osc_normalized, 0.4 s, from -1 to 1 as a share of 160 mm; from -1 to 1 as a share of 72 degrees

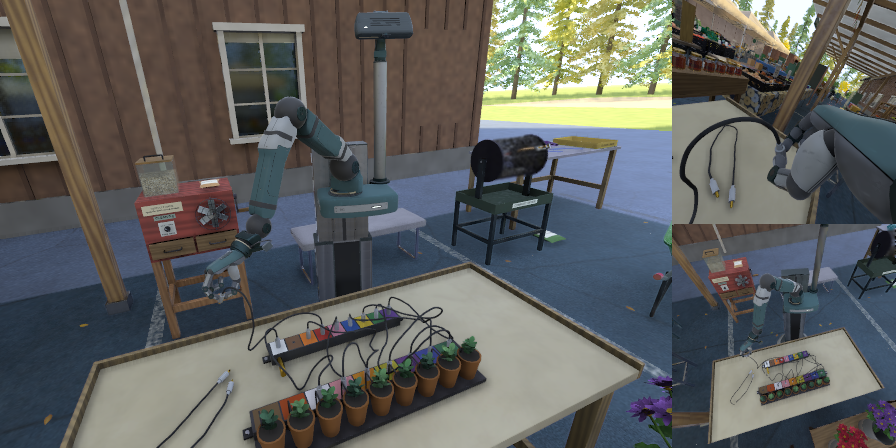R 530 -420 212, 44 -9 -89, 42 -86 29, 3, tips 19 33 108, 18 57 109, 6 45 62. Base. Camera 1317 -181 712, -93 10 -37, 13 99 -5

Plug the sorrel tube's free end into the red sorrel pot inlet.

[0.247, 0.386, 0.268, 0.212, -0.207, -0.105, 1.00, -0.010, -0.037, 0.032, -0.012, 0.025, 0.031, 0.000, 0.000, -0.007, 0.000, 0.000, 0.000]
